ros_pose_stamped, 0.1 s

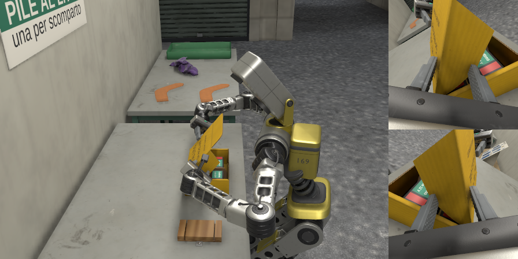R 362 -40 125, -32 91 -27, 67 42 61, 53. L 311 189 124, 11 -96 -27, -79 8 -61, 52. Base. Camera -86 1476 933, 28 -86 -43, -96 -29 -4
right_pose: {position: {x: 0.3618, y: -0.0398, z: 0.1248}, orientation: {x: -0.217, y: -0.767, z: -0.494, w: 0.346}}
right_gripper: {position: 0.0532}
left_pose: {position: {x: 0.3109, y: 0.1893, z: 0.1239}, orientation: {x: 0.382, y: -0.700, z: 0.559, w: 0.228}}
left_gripper: {position: 0.0525}
base: {forward: 0.0000, left: 0.0000, turn_left: 0.000}

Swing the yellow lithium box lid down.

right_pose: {position: {x: 0.3598, y: -0.0405, z: 0.1218}, orientation: {x: -0.207, y: -0.770, z: -0.502, w: 0.335}}
right_gripper: {position: 0.0520}
left_pose: {position: {x: 0.3094, y: 0.1888, z: 0.1212}, orientation: {x: 0.373, y: -0.706, z: 0.563, w: 0.215}}
left_gripper: {position: 0.0519}
